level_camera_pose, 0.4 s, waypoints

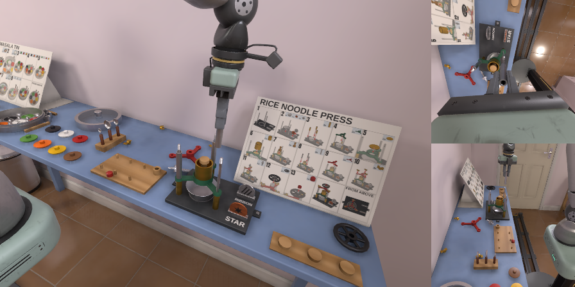R 31 205 442, -1 100 0, -17 -1 -99, 15. Base. Camera 490, 5 51 86, 100 -9 0
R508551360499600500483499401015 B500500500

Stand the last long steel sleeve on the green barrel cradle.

R511555359500600500486500401000
